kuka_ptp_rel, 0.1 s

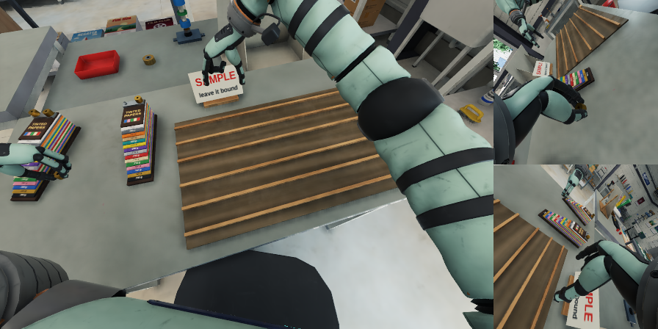R joints 98 11 -39 54 -124 103 107, 544 132 152, 0 0 -100, -16 99 0, 50, tips 13 -3 104, 12 82 105, 5 36 62. L joints 94 144 -102 122 -60 67 87, 282 463 86, 0 0 -100, -62 79 0, 10, tips 13 -28 105, 20 -50 105, 6 -52 105. Torso joints 175. Base. Head 9 49. Camera 177 14 423, 48 10 -87, 15 -99 -3

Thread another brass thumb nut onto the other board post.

R: PTP_REL {A1 -0.07, A2 -0.12, A3 -0.03, A4 -0.29, A5 0.03, A6 -0.10, A7 -0.17}
R: GRIP(49.7)
L: PTP_REL {A1 0.37, A2 -2.45, A3 2.35, A4 -0.72, A5 -0.87, A6 -1.24, A7 5.94}
L: GRIP(0.0)
L: SET_thumb({thumb_x 0.0, thumb_y 2.1, thumb_z 0.3})
L: SET_index({index_x 0.8, index_y -1.2, index_z 0.2})
L: SET_middle({middle_x 0.0, middle_y -1.0, middle_z 0.0})
